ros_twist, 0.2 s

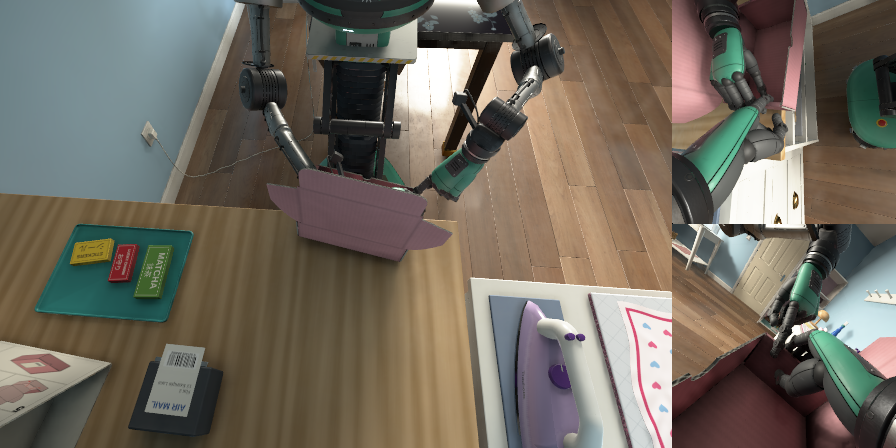R 449 133 851, -6 46 -88, -11 88 47, 18, tips 17 40 122, 22 77 125, 3 70 125, -12 67 120, -27 86 110. L 380 229 873, -18 26 -95, -50 81 32, 0, tips 32 -83 88, 27 -142 98, 5 -40 64, -10 -38 59, -21 -38 54. Base. Camera 861 28 1551, -47 -6 -88, -10 99 -2

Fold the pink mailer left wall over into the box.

right_twist: {linear: {x: 0.002, y: 0.002, z: -0.005}, angular: {x: -0.02, y: -0.01, z: -0.13}}
right_gripper: {position: 0.017}
right_thumb: {thumb_x: 0.000, thumb_y: 0.000, thumb_z: 0.000}
right_index: {index_x: 0.000, index_y: 0.000, index_z: 0.000}
right_middle: {middle_x: 0.000, middle_y: 0.000, middle_z: 0.000}
right_ring: {ring_x: 0.000, ring_y: 0.000, ring_z: 0.000}
right_little: {little_x: 0.000, little_y: -0.009, little_z: 0.000}
left_twist: {linear: {x: 0.000, y: 0.000, z: 0.000}, angular: {x: 0.00, y: 0.00, z: 0.00}}
left_gripper: {position: 0.000}
left_thumb: {thumb_x: 0.000, thumb_y: 0.000, thumb_z: 0.000}
left_index: {index_x: 0.000, index_y: 0.000, index_z: 0.000}
left_middle: {middle_x: 0.000, middle_y: 0.000, middle_z: 0.000}
left_ring: {ring_x: 0.000, ring_y: 0.000, ring_z: 0.000}
left_little: {little_x: 0.000, little_y: 0.000, little_z: 0.000}
cmd_vel: {linear: {x: 0.000, y: 0.000}, angular: {z: 0.00}}
